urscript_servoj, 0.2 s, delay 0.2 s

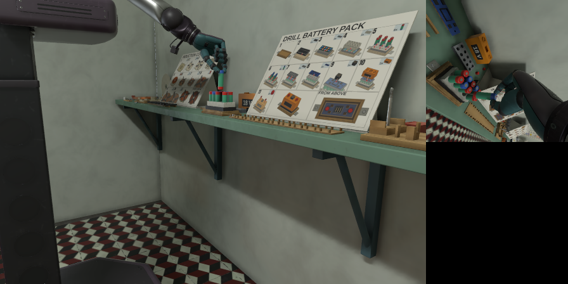R joints -70 72 -60 120 -26 -6 59, 501 -3 952, 4 -63 -78, 100 2 3, 5, tips 15 33 124, 16 60 125, 7 45 63, -10 43 56, -22 41 51. Torso joints 797. Base. Camera -66 -871 907, 52 83 -19, 85 -53 0
servoj([-1.2189, 1.2608, -1.0403, 2.0939, -0.4618, -0.1082, 1.0282])
rq_move(242)
set_thumb([0.015, 0.033, 0.124])
set_index([0.016, 0.060, 0.125])
set_middle([0.007, 0.045, 0.063])
set_ring([-0.010, 0.043, 0.056])
set_little([-0.022, 0.041, 0.051])
set_torso([0.797])
set_base([0.000, 0.000, 0.0000])

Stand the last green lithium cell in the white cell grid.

servoj([-1.2399, 1.3407, -1.0471, 2.0924, -0.4120, -0.1407, 1.0576])
rq_move(255)
set_thumb([0.016, 0.047, 0.119])
set_index([0.018, 0.047, 0.120])
set_ring([-0.010, 0.043, 0.055])
set_little([-0.021, 0.041, 0.051])
